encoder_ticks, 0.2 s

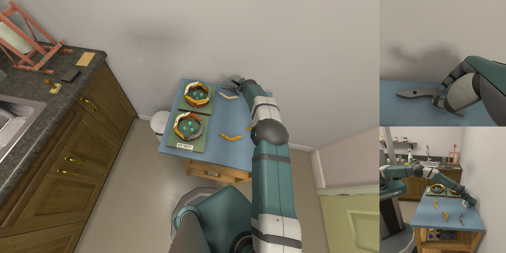R joints -53 76 43 17 38, 527 668 15, -17 39 -90, 92 39 0, 4, tips 15 34 124, 15 61 126, 7 44 71. Torso joints 608. Base. Head 62 63. Camera -30 229 740, 21 40 -89, 88 -47 0
1448,2911,2542,2243,2484,4,15,34,124,15,61,126,7,44,71,608,0,0,2048,2754,2765

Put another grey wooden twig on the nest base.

1447,2888,2560,2248,2485,0,15,37,123,15,58,125,7,44,70,608,0,0,2048,2754,2765
